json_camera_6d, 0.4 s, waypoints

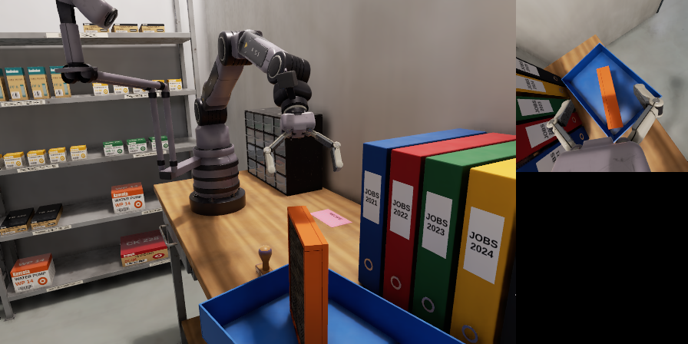R 74 1 538, 10 91 -41, -99 8 -7, 92. Camera 455, -5 -96 -27
{"arm": {"position": [0.074, 0.001, 0.538], "rotation": [0.028, -0.411, -0.911, -0.995, 0.079, -0.066], "gripper": 0.092}}

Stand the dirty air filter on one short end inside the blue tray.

{"arm": {"position": [0.074, -0.012, 0.541], "rotation": [0.023, -0.404, -0.914, -0.995, 0.079, -0.060], "gripper": 0.092}}
